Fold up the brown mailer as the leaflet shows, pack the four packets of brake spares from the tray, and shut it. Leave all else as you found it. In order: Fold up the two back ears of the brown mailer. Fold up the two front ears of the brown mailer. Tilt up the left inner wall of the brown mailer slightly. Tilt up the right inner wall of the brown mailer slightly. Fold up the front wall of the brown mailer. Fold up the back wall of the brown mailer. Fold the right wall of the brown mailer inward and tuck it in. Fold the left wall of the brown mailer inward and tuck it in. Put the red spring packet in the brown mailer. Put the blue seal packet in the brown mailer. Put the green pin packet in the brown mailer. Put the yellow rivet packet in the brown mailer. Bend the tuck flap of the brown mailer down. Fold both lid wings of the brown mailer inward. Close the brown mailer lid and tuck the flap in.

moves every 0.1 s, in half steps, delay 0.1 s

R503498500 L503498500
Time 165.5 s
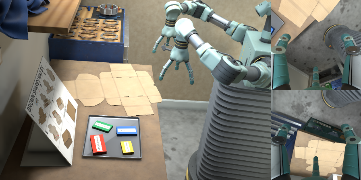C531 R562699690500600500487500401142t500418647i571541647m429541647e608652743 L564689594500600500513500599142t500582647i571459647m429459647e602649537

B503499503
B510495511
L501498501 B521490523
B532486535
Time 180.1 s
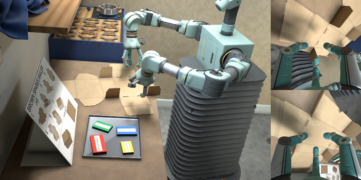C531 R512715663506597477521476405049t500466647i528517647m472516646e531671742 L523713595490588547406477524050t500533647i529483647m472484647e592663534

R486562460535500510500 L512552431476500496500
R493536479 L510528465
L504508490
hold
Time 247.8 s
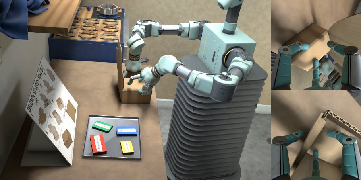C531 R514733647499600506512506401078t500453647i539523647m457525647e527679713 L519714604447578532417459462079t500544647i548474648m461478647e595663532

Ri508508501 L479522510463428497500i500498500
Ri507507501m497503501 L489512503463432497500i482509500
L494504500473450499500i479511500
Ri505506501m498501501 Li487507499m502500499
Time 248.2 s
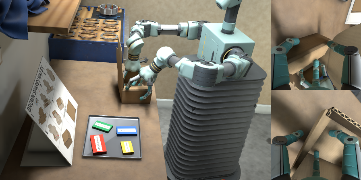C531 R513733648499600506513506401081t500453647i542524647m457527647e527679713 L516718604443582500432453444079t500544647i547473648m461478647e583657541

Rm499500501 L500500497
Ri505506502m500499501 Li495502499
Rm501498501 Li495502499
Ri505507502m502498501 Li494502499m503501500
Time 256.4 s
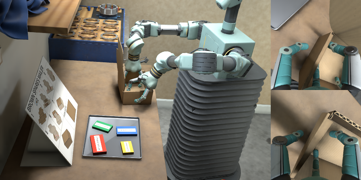C531 R514733647500600506513506401077t500453647i541527647m462522646e527679712 L518724598444583492419448529060t500541646i530483645m465482646e582646547

L502472518531454505500m496495500e496504504
Ri503498502m496501501 L500478520544438507500t500501500
Ri503497502m495502501 L499486518555420507500i501499500
L496496518559412508500m501499500
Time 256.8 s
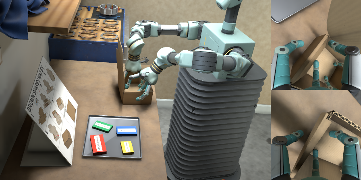C531 R514733647499600506512506401077t500453647i541526646m461522646e527679712 L517719601443582492418443498078t500547647i540477647m458475646e581647547

Ri503496502 L492502517557416508500
Rm495503501 L492506514544434507500m502500500
Ri503495502 L493504510527460504500m502501500
Ri503495501 Lm502502500
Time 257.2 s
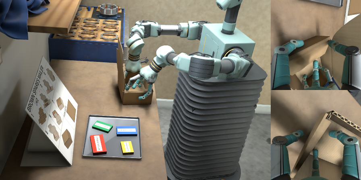C531 R514733647500600506512506401077t500453647i541526647m461521646e527679712 L516719603443582491431447451079t500547647i541478647m458475647e579652547

Ri503494501m494504501 Li498498500
hold
Ri503493501m494505501 Li497497500
L501500504501498499500i496497500
Rm494506501 L510500499504488493500i496496500
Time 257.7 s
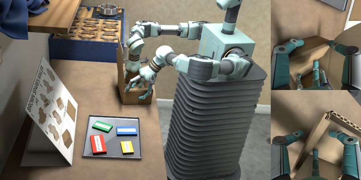C531 R514733647499600506512506401077t500453647i541526646m461521646e527679712 L516719603444582491435450443078t500547647i542479647m459476647e578654547

Ri503492501m494506501 L518502493508480486500
Ri502492501 L521514490515482476500i496495500e506508491
L516528493524494470500i496496499
Ri502491501 L507540496531512466500i496496499
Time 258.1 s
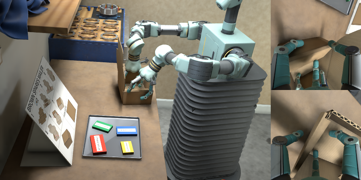C531 R514733647499600506512506401079t500453647i541525646m458523646e527679712 L518720602449586490437456436077t500547647i541477647m459477647e579654547

Ri501491501m497504501 L500544500532524467500
Ri501490501 L497534500525522477500i498496500
Rm499503501 L497518503
Rm500503501 Li499498501
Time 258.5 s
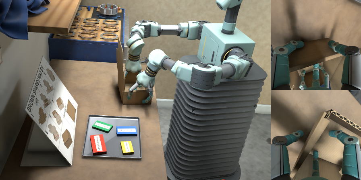C531 R514733646499600506512506401081t500453647i542524646m456525647e527679712 L519727602466594510425480437077t500547647i539475646m459477647e582662541

Ri500491501m501502501 Lm501500500
Rm502501501 L500498506500500500500i499499501
Rm503500501 L500500503
Ri501496502 Li499500500
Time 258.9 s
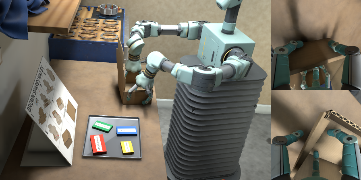C531 R514733647499600506512506401079t500453647i541518646m456526647e527679713 L519727602467594512424481438078t500547647i540475647m459477646e582662541

Rm504499501 Lt500495500i496503500
Ri501498502m505499501 Li500502500
L500498503t500495500i501501500
Ri501499501m506499501 Lt500495500
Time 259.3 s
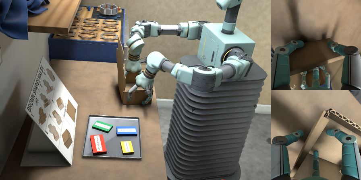C531 R514733647499600506512506401078t500453647i542517647m457525647e527679712 L519728602467594512424481438075t500544647i539477647m460477646e582662541

Ri501500501m506498500 Lt500495500
Ri501501501 Lt500495500
Ri501502501m507497500 Lt500494500
hold
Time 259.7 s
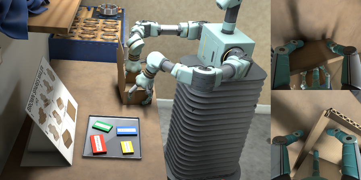C531 R514733647499600506512506401078t500453647i542517646m457525647e527679712 L519727602467594512424481437074t500542647i540476647m460476647e582662541

Ri500504501m508497500 Lt500493499
Rm508496500 Lt500493499
Ri500505501
Ri499506502m509496500 Lt500493499
Ri499507502m509495500 L500498503
Ri499507502m509495500 Lt500493499
Ri499508502
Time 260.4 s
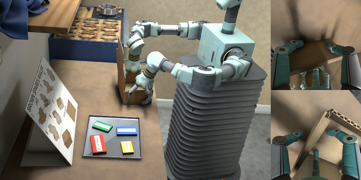C531 R514733647499600506513506401076t500453647i542518646m460524646e527679713 L519727602467594512424481437072t500539647i540476647m459476647e582662541

Ri499509502 Lt500493499m500501500
Ri499510502
Ri499511502m503497501 Lt500493499
Ri499511502m502498501 L500500503
Ri499512502m500499501 Lt500493499
Ri499513502 Lt500493499
Ri499514502m499499501 Lt500493499
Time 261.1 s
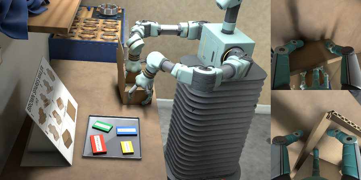C531 R514733647499600506513506401073t500453647i540520646m464522646e527679713 L519727601467594512424481437071t500537648i540476647m459476647e582662541

Rm498499501 L500498503t500497499i500501500
Ri500515501m498499501 Lt500494498i495503499m505503500
Rm497500501 Lt500491497i492505498m508505499
Ri500515501m496500501 Li493504499
Ri501512501 L501498501t500491498i495503499m507504499
Rm495501501 Lt500491498i497502500m505503499
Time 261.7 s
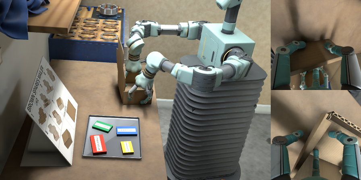C531 R514733647500600506513506401075t500453647i539527646m463522646e527679713 L519727601467594512424481437061t500535647i534481646m464479646e583662541

Rm494501502 Lt500491498i497502500m505503499
Ri500507502 Lt500491498i497502500
Rm493502502 Lm505502500
Ri499503502m492503502 Lt500491499i498501500
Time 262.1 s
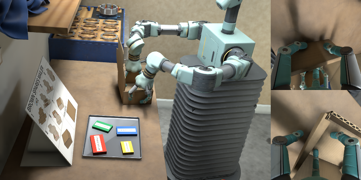C531 R514733647500600506513506401077t500453647i540531646m463521646e527679713 L519727601467594512424481437055t500532646i531483645m466481646e583662541

R500520506i499501501m492504501 Li498501500m504502500
Ri499499501m491504501 Lt500491498i497501500m504503499
Ri499498501m491505501 Lt500490498m505503499
Ri499497502m490505501 L500500506i497501500
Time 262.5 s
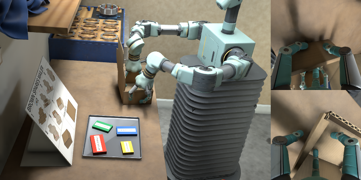C531 R514733647500600506513506401078t500453647i539532647m463521647e527679713 L519727601467594512424481437051t500530647i529484645m468482646e583662541

Ri499496502m490506501 Lt500490497i497501499m505503499
Ri499495502m489506501 Lt500489497i496502499m506503499
Ri499494502m491506501 L500500506t500488496i495503498m507504498
Ri499492501m492506501 L501500504t500488496i494503498m507505498
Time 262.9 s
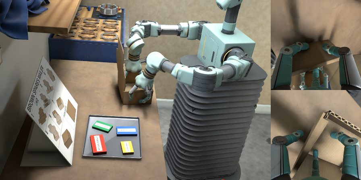C531 R514733647500600506513506401080t500453647i540531647m460522646e527679713 L519727600467594511425481437046t500528647i527485645m471483646e583662541

Ri498492501 L501498504t500487496i494503498m508505497
Ri498491501 Lt500487496i494503499m508505498
Ri499490501m496504501 Lt500487496i494503498m508505497
Ri499490501 L500498506t500487495i493504498m508505497
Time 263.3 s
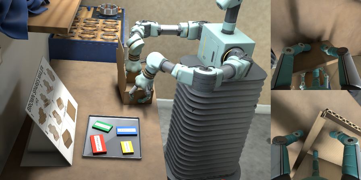C531 R514733647499600506512506401081t500453647i540527647m456524647e527679713 L519727600467594511425481437032t500522646i520489643m478486644e583662541

Ri499490501m498503501 Lt500487496i493504498m509506497
Rm500503501 Lt500488496i493504498m509506497
Rm502502501 Lt500488496i494503498m509506497
Rm503502501 Lt500487495i494503498m511507496
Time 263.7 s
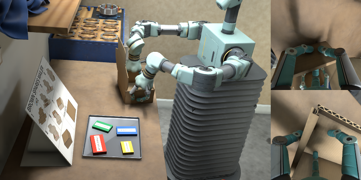C531 R514733647499600506512506401081t500453647i541521647m454525647e527679713 L519727600467594512424481437018t500515644i513493641m482488643e583662541

Ri499497501m505502501 Lt500486494i494503497m512509494
Rm506502501 Lt500485493i493504497m514510493
Ri498498501m507501501 Lt500484492i492504496m514511492
Ri498499501m508501501 L501498504t500483492i492503496m515511492
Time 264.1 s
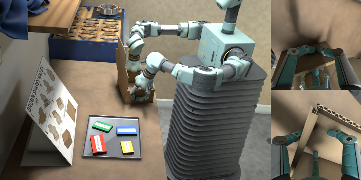C531 R514733647499600506512506401080t500453647i541520646m454525647e527679713 L518727600467594511425481437012t500512645i510496640m484489643e583662541

Lt500483492i492503496m514510492
Ri497500501m509501500 L501498504500500500500t500483491i491503496m515511491
Ri497500501m510500500 Lt500482490i490504495m517512490
Ri496501501m511500500 L501498504t500481489i490504494m518513488
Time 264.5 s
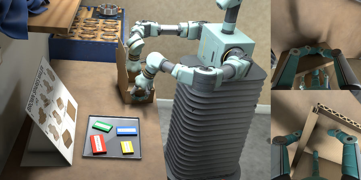C531 R514733647499600506512506401079t500453647i541521646m457525647e527679713 L518727600467594511425481437005t500509645i506498639m487490643e583662540

Rm510499500 Li489504493m519514488
Ri496502501 Lt500481488i488505492m520514486
Rm508498500
Ri496502501
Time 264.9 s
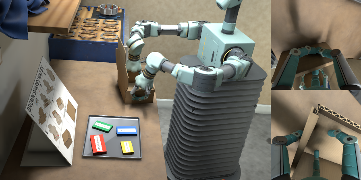C531 R514733647499600506512506401076t500453647i541521646m461525646e527679713 L518727599467594511425481437005t500508645i506498639m487490643e583662540

Ri496503501m505497500
Rm503497501
Rm502497501 L500498503500500500500
Ri497504502m501497501
Rm500497501
Rm499497501
Ri497505502m498497501 L500498503500500500500
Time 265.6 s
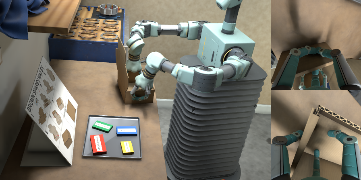C531 R514733647499600506513506401074t500453647i539522646m463524646e527679713 L518727599467594510425481436004t500508645i506498639m487489643e583662540

hold
Rm497496501
Ri498506501m497496501
Rm496496501 Lt500481488
Lt500488492i494502496m514511490
Ri499507501m495496501 L500498506500502500500t500511500i511491504m497501499
Lt500532502i528482507m480491503
Rm494496502 L500498506i532480508m475488504
Ri500508502 L500498503500502500500t500528501m475487503
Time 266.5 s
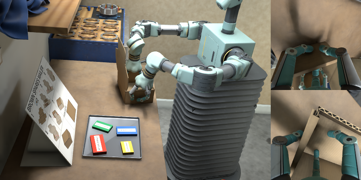C531 R515733647499600506514506401075t500453647i539522646m462524646e527679713 L518727600467594511425481437049t500533647i527484646m471483646e583662541

Ri501508502m493495502 Lt500512500i511494501m483491500
Rm493495501 Lt500505500m489494499
Rm492495501
Lm499499500
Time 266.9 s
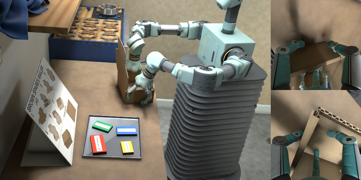C531 R515733647499600506514506401075t500453647i538522647m462524647e527679713 L519727600467594511425481437078t500545647i538478647m455474646e583662541

Ri502509502m492495501 L500498503m502501500
L509496503493502501500m504502500
Ri503509501m495497500 L518494501486504506500m505502500
Rm496499501 L523492500476514510500m506503501
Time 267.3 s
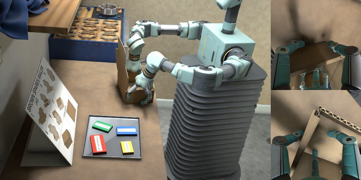C531 R514733647499600506514506401077t500453647i539522647m457521647e527679713 L519727600467594510424480438078t500545647i538478647m455475646e583662541

Ri503509501 L518492498470524513500m507503501
L513490499469532512500m507503500
Rm499500501 L508488497470534513500m507502500
L507488496473530510500m507502500
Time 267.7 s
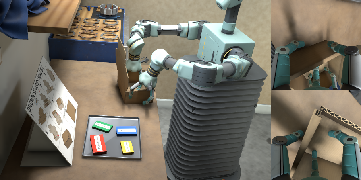C531 R514733647499600506513506401079t500453647i540523646m456520647e527679713 L522726600461592500419466452074t500544647i538478647m459478647e582658542

Rm500500501 L507488496475526511500
Rm501501500 L507488496476520510500
L506486497476518510500m505500499
Rm502501501 L506488497479516510500
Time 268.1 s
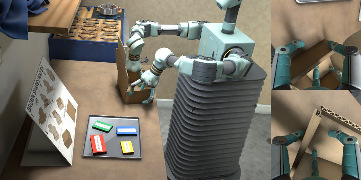C531 R514733647499600506513506401079t500453647i540524646m456521646e527679713 L522724599455589493416455469072t500544647i538478647m462479647e582654544

Rm503502501 L507486496483514511500
Rm504502501 L507488496486514511500m504499499
Rm504503501 L507488496489514511500
Ri501507502m505503501 L507488496489512511500m503499499
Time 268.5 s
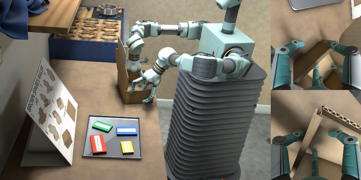C531 R514733648499600506513506401079t500453647i541524646m456521646e527679713 L523722599449585489417448481072t500544647i538478647m463479647e582650545

L507488496492512511500
Rm506504501 L507490496493508510500
Rm506504501
Ri500506502m507504501 L503496497
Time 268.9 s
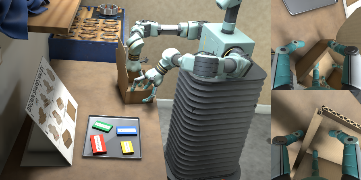C531 R514733648499600506512506401079t500453647i541524646m457522647e527679713 L524720598443581488419442489072t500544647i538478647m461478646e583649544

hold
Rm508504501 Lm505500500
Ri499505501m507503500
L499498499499504499500
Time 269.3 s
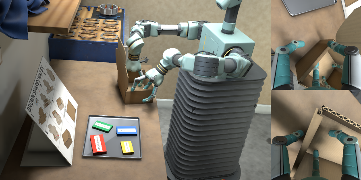C531 R514733648499600506512506401078t500453647i541524647m460524647e527679713 L524720598443581488420441489073t500544647i538478647m461478647e583649544

L491496497491514494500
L486494497484526493500m506500500e500480508
L486494500479532493500e497476514
Ri499505502m502500501 L490496501479532493500
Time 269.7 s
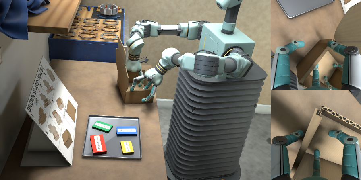C531 R514733648499600506513506401077t500453647i541524646m462525646e527679713 L523719598444582488418443498073t500544647i538478647m461476647e583648545

Rm502499501 L494502500480528492500m506502499
Rm501499501 L497506497483526492500
L499512496486520494500m506502499
Rm501498501 L500512494490516496500
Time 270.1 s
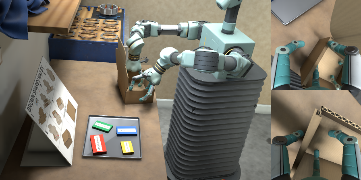C531 R514733647499600506513506401077t500453647i540524647m462525647e527679713 L522720598445583488417447518072t500545647i538478647m462478646e583645547

Rm500498501 Lt500499500
L500510497
Rm500498500 Lt500497500
Ri500505501 Lm507498500
Rm500497500 Lm507497500
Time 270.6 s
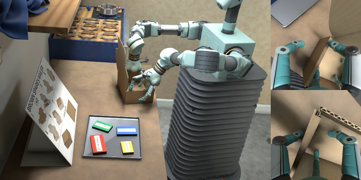C531 R514733647499600506513506401076t500453647i540523646m461524646e527679713 L522720598445582489418448523073t500546646i538478647m461480646e583644546

hold
Ri501505502m499497501 L501512499500500497500t500496501m507496500
L503516497501498496500m508496500
L506522497503496494500
Rm499497501 L506528497501494493500t500495500m508496500
Rm499496501 L506528497501496493500
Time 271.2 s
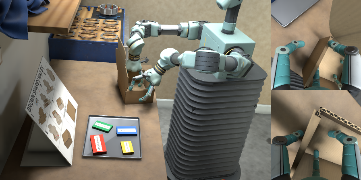C531 R514733647499600506513506401076t500453647i539523647m461524646e527679713 L522720598444582489418447521073t500546647i538478647m461480647e583645546

Ri502505502 Lm507494500
Rm499496501 L503526497t500492499m507494499
Ri503506502 Lt500495499i497502499m507498499
Lt500492499i491505498m510503498
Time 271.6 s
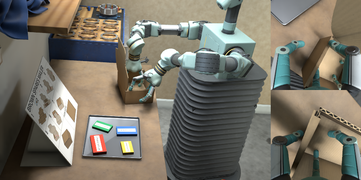C531 R514733647499600506513506401076t500453647i539523647m460524647e527679712 L522721598444582490418446519073t500548647i538478647m463480647e583646545

Lt500488499i486508497m515506497
Ri504506501 L503524497t500485499i486508497m517507497
Rm498496501 L503532497t500487499i493504499m514505498
L504536499t500490500i502499501m510502499
